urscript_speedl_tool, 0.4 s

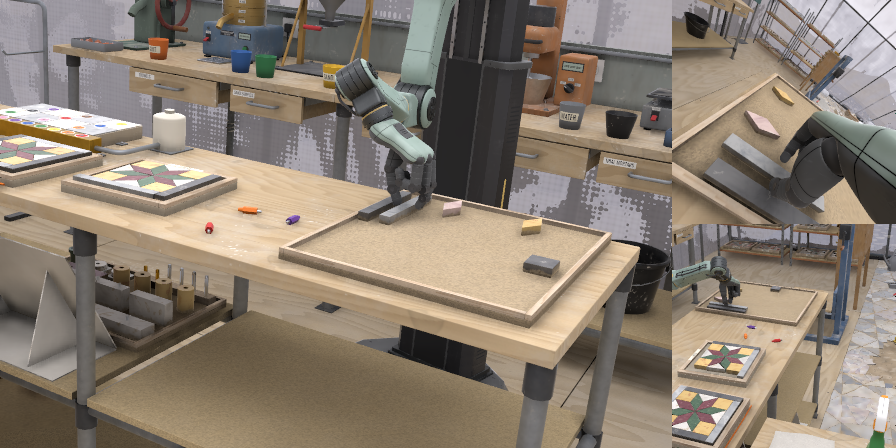R 186 492 1732, 3 100 -1, 87 -4 -50, 15, tips 20 32 148, 20 81 150, 8 52 90, -13 49 80. Base. Camera 535, 2 31 95, 100 -8 0

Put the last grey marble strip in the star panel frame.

speedl(in_tool([0.000, -0.001, 0.014, 0.00, 0.00, 0.00]), a=5)
rq_move(221)
set_thumb([0.000, 0.000, 0.000])
set_index([0.000, 0.000, 0.000])
set_middle([0.000, 0.000, 0.000])
set_ring([0.000, 0.000, 0.000])
set_base([0.000, 0.000, 0.000])
